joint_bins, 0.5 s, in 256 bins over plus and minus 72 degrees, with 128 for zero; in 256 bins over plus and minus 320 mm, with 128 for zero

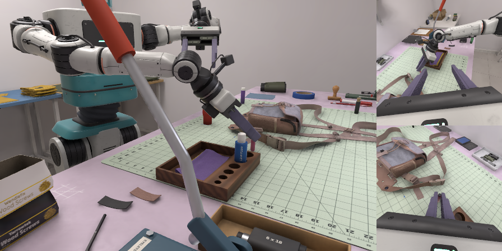R joints 80 3 -82 40 -82 46 -30, 707 74 52, 38 59 -71, 84 -54 0, 11. L joints 108 65 -96 127 -92 40 18, 486 98 230, 52 -63 -57, -77 -64 0, 80. Torso joints 386. Base. Camera 1060 -543 291, -66 69 -30, 72 70 0

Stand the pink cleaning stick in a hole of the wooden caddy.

145 141 128 143 126 139 148 0 128 128 128 128 128 128 128 159 128 128 128 128
